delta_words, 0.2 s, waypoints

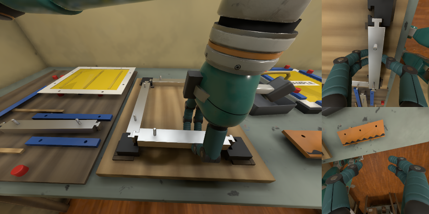R 468 47 50, 0 100 0, 98 0 -19, 59, tips 0 -39 146, 12 38 147, -12 38 147. L 66 184 119, -4 100 5, -4 5 -100, 24, tips 0 20 144, 12 -21 145, -12 -21 146. Base. Head 12 41. Camera 247, 0 66 75, 100 0 0

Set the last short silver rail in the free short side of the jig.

R open 1t500499500i500501500m500501500 L down 3 tipaway 0 close 15t500474488i500522492m500521492 B500500500 E500500
